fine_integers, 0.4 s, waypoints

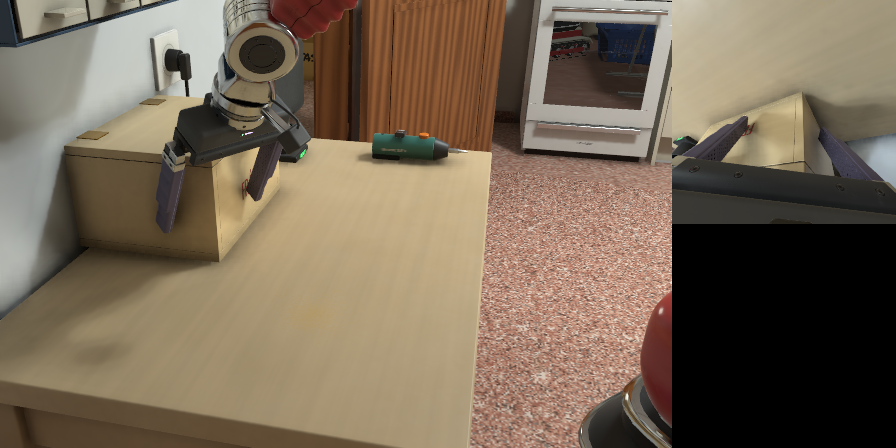R 616 450 62, 48 6 -87, -18 98 -3, 128. Camera -163 745 421, 77 -48 -43, -53 -85 0
61560,44992,6195,-2422,26208,225,12800

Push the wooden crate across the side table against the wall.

60158,44646,6542,-2416,25994,287,12800
